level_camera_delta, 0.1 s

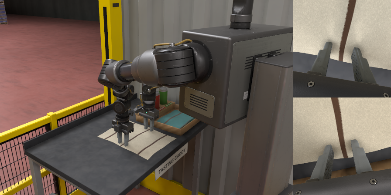R 13 723 1386, 0 100 0, -76 0 65, 31. L -121 723 1227, 0 100 0, 76 0 -65, 35. Base. Camera 1537, 0 36 93, 100 0 0

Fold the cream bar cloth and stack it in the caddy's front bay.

R499503500500500500490 L499503501500500500490 B500500500
